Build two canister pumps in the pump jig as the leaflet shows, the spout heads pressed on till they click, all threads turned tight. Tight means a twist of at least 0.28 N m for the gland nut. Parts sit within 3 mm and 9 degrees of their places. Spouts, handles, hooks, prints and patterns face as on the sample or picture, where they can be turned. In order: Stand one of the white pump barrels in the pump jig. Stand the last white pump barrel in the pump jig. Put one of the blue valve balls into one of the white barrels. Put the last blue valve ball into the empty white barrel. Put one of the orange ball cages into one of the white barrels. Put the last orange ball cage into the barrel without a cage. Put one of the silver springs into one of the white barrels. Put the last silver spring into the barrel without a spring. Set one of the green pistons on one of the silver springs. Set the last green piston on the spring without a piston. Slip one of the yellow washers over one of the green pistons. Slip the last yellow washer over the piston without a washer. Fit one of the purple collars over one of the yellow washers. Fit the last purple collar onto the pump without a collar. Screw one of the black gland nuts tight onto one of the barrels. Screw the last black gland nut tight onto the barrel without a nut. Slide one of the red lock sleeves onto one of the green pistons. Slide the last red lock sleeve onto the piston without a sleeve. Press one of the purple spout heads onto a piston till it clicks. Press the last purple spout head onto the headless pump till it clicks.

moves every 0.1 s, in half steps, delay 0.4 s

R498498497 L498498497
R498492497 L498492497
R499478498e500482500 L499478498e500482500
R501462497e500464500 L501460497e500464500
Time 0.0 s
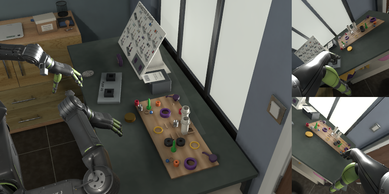C541 R458741473501600500592499540096t515488623i521606624m504606625r487607622l472604602e467709394 L414736538500600500408500461096t515512623i521394624m504394625r487393622l472396602e320703554

R501452497e500456500 L500452496e500456500
R500454496e500456500 L500454496e500458500
R498460497e501460502 L498460497e498462501
R498476497e501472502 L498474497e499474503
hold
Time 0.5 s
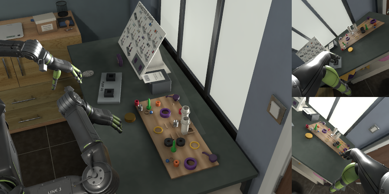C541 R458735473501600500592499540096t515488623i521606624m504606625r487607622l472604602e467705394 L414730538500600500408500461096t515512623i521394624m504394625r487393622l472396602e320698554

hold
L499498498
hold
hold
B501500497
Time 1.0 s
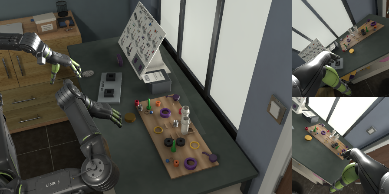C541 R458728473501600500592499540096t515488623i521606624m504606625r487607622l472604602e467696394 L414723538500600500408500461096t515512623i521394624m504394625r487393622l472396602e320690554

B504502488
B508504475
B513506461
B518508449
R504500500 B521509440
B523510433
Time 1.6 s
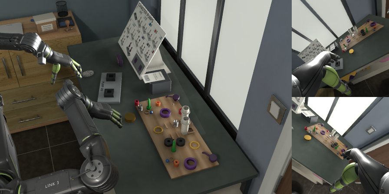C541 R459728472501600500592499538096t515488623i521606624m504606625r487607622l472604602e467696393 L415723537501600500407501462096t515512623i521394624m504394625r487393622l472396602e322690555

B525510428
B525510427
B524510430
B523510433
B520508440
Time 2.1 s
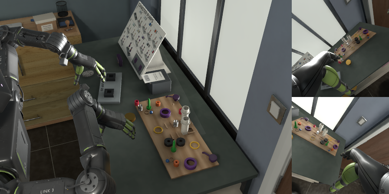C541 R473728459501600500598499519096t515488623i521606624m504606625r487607622l472604602e465696380 L443723532500600499402500481096t515512623i521394624m504394625r487393622l472396602e355690568

B517507450
B513506461
B508504475
B504502489
hold
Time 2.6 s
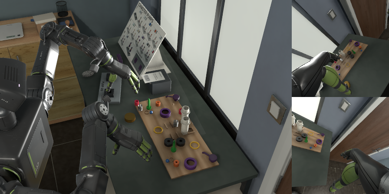C541 R487728438501600500600499493096t515488623i521606624m504606625r487607622l472604602e458696364 L478723516500600500400500508096t515512623i521394624m504394625r487393622l472396602e402690574

hold
hold
hold
hold
hold
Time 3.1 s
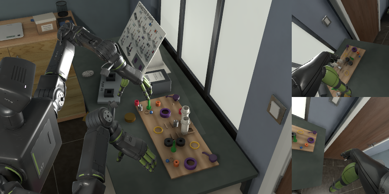C541 R490728431501600500599499484096t515488623i521606624m504606625r487607622l472604602e455696360 L487723509500600500401500516096t515512623i521394624m504394625r487393622l472396602e416690573

hold
hold
hold
Li501500500r500505501
Lm501500500r500528499l501515506
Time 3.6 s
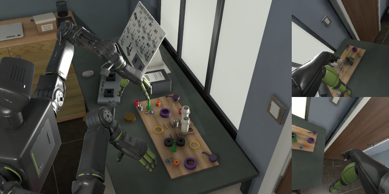C541 R490728431501600500599499485096t515488623i521606624m504606625r487607622l472604602e455696360 L487723510500600500401500516096t515512623i521394624m504394625r487393622l472396602e416690573

Li502500500m502500500r501560478l505546502
Lr502558452l507563477
Lr504533448l506546454
Lr502507467l503517460
Ll501500478
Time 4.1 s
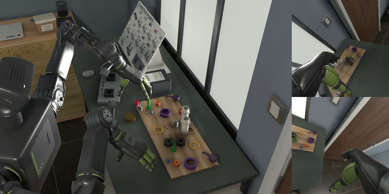C541 R490728431501600500599499485096t515488623i521606624m504606625r487607622l472604602e455696360 L487723510500600499401500516096t515512623i522395624m504394625r487403623l472399604e416690573

Lr500500498
L504498500500502500500t500491501i500512501m500509500r500500499
L524500504500506500500t500488501i500515501m500512500l500500499
L546508509500510500500t500487501i501513500m500512500
L566524516500514500500t500488500i501511500m500512500
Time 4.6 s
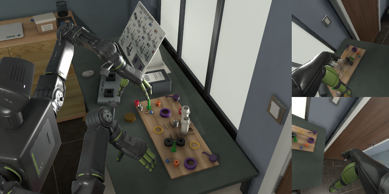C541 R490728431501600500599499485096t515488623i521606624m504606625r487607622l472604602e455696360 L487723510500600500401500516096t515512623i523394624m506394625r490460567l478461563e416690573

L577538518502518499500t500487500i500512500m500512500
L578546520502520499500t500488500i500512500m500512500
L577550518500520500500t500490500i500505500m500511500
L577552518499520498500t500496500i500503500m500505500
L577554518501520497500t500497500i500502500m500504500
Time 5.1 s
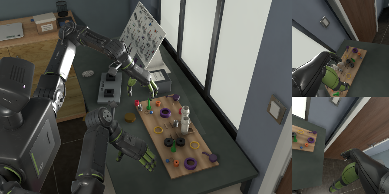C541 R490728431501600500599499485096t515488623i521606624m504606625r487607622l472604602e455696360 L494725511500600499402500522076t515499624i524410625m506407625r490460566l478461560e420689572

L576556517501520497500t500499500
L576556517499520498500t500491499i500506499m500506499r500500498l501500498
L574558518499520498500t500498500i500501500m500501500r499500500l500500499
L572558517501520497500i500499500m501499500r500500501
L568560515501518497500t500503500r500500501l500500501
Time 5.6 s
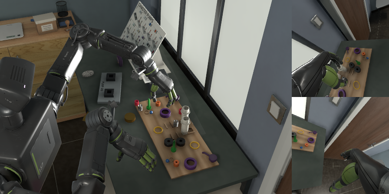C541 R490728431501600500599499485096t515488623i521606624m504606625r487607622l472604602e455696360 L519740518499600500409499541047t515485624i524423625m506422625r490460566l478461560e432689568

L556556510500516500500t500502500
L536546506500514500500
L518530503499508498500
L506512501
hold
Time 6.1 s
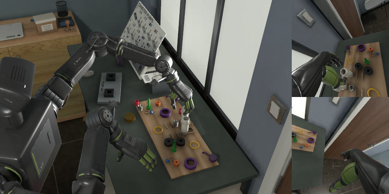C541 R490728431501600500599499485096t515488623i521606624m504606625r487607622l472604602e455696360 L540757524500600500418500557043t515482624i524424625m507424625r490460566l478461559e450695560

hold
L496496498502502499500
hold
L499496498500500500500
hold
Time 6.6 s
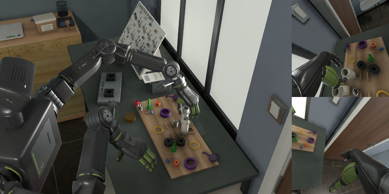C541 R490728431501600500599499485096t515488623i521606624m504606625r487607622l472604602e455696360 L545765525500600500422500562044t515482624i524424625m507424625r490460566l479461560e456701557

hold
hold
hold
L493494497
hold
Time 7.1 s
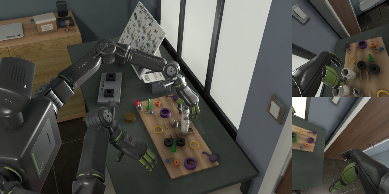C541 R490728431501600500599499485096t515488623i521606624m504606625r487607622l472604602e455696360 L546764525500600500422500563044t515482624i524424625m507424625r490460566l479461560e456701557

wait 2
L499520498
L499540498e514512492
L499536498e509508492
L499518498t500495500i500505500m500505500e507508496
L497508499e503506498
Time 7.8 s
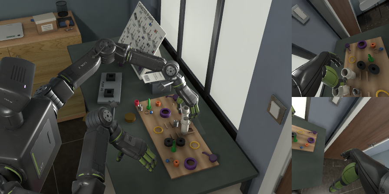C541 R490728431501600500599499485096t515488623i521606624m504606625r487607622l472604602e455696360 L545764525500600500422500563044t515482624i524424625m507424625r490460566l479461560e456700557

Lt500495500i500505500m500505500e502504499
L496498498t500496500i500505500m500505500
Lt500496500i500504500m500505500
Lt500496500i500505500m500505500
Lt500501500i500505500m499500500
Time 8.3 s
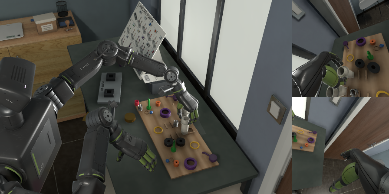C541 R490728431501600500599499485096t515488623i521606624m504606625r487607622l472604602e455696360 L546772525500600500422500563037t515479624i524428625m507427625r490460566l479461560e458702556

Lt500499500i499500500m500501500
L497494499t500493499i499501500m500503499r500500499l500500499
L496474500499498498500t501489498i499502499m500504499r500500497l501500497
L493452504499494498500t501492498
L478434521500486500500t501492498m500505498r500500497l501500497
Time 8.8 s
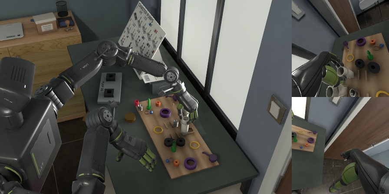C541 R490728431501600500599499485096t515488623i521606624m504606625r487607622l472604602e455696360 L546772525500600500422500563029t515477625i524434626m506432626r490460566l479461560e458703556

L458426542502478499500i500504499r500500497l500500498
L443436563502476499500l500500498
L431456575500476500500t500491498r500500497l500499498e421492551
L429472579499474503500t500490498i499505499m499505498l501499498
L429478579501474502500t500489498m499506498r500499497l500499498
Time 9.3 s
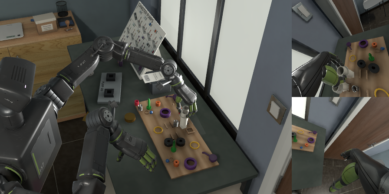C541 R490728431501600500599499485096t515488623i521606624m504606625r487607622l472604602e455696360 L543762529500600500418500557027t515475624i523433625m507432625r490460563l479461556e453698558

L429484579501476502500l500499498
L428490574501476502500r500499498e430624543
L428494574501476502500e449670524
L429496579501476502500r500499498l500499499e465662500
L426498583502474503500
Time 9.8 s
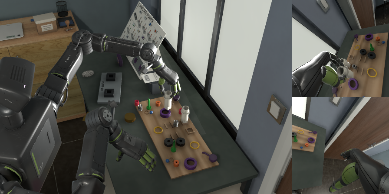C541 R490728431501600500599499485096t515488623i521606624m504606625r487607622l472604602e455696360 L526752547501600500407501537027t515475624i523433625m506433625r490460559l479460553e430699572

L424500582502474503500
L422502583502474503500r499499499
L423504585502474503500
L423504585501474502500
L425504584501476502500
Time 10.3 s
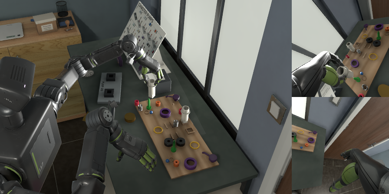C541 R490728431501600500599499485096t515488623i521606624m504606625r487607622l472604602e455696359 L505751570501600499401501512027t515475624i523433625m506433625r490458556l478458551e416738576

L425508584502476503500
L425508581502476503500
L424510582501474502500
L425510581501476502500e470508497
L425512581501476502500
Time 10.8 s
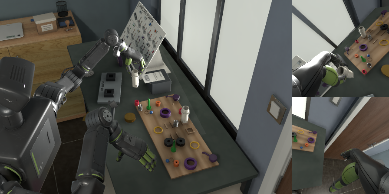C541 R490728431501600500599499485096t515488623i521606624m504606625r487607622l472604602e455696359 L485753593501600499401501488027t515475624i523433625m506433625r490458556l478458551e409753572

L425514581501474502500
L427518580501474502500
L431522575503476501500
L449524555503482501500
L467524534501488502500
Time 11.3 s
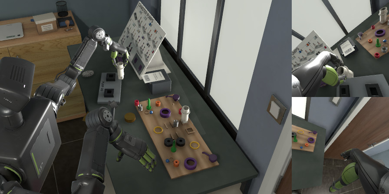C541 R490728431501600500599499485096t515488623i521606624m504606625r487607622l472604602e455696359 L465757615501600499406500465027t515475624i523433625m506433625r490458556l478458551e402757570

L482516516t500491498i500504499m500505499r500499500
Lt500493498i500503499m500504499
L499498498503500501500
hold
hold
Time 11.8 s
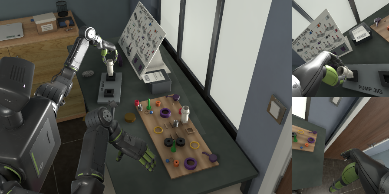C541 R490728431501600500599499485096t515488623i521606624m504606625r487607622l472604602e455696359 L452763629500600499414500449027t515475624i523433625m506433625r490458556l478458551e398759569

L502498499
L503502501499502503500
L502508499
L499512498500500500500
L499516498
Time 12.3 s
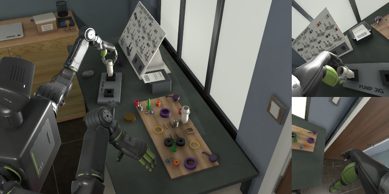C541 R490728431501600500599499485096t515488623i521606624m504606625r487607622l472604602e455696359 L451764630500600500414500449027t515475624i524433625m506432625r490457556l478458551e397759569

L499516498
L498514497
L498508497
L499502498
hold
